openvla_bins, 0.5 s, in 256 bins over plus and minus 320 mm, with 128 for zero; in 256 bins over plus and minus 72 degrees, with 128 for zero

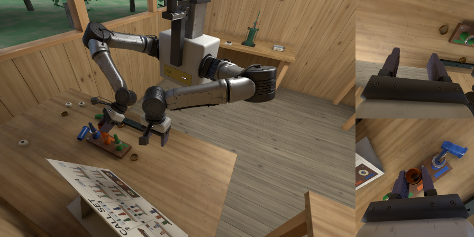R -337 38 765, -64 76 14, -56 -58 59, 29. L -82 74 644, -6 74 67, -90 -33 29, 60. Base. Camera 692, 6 -74 -67

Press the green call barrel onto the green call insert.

128 128 128 128 128 128 112 128 128 128 128 128 128 162 128 128 128
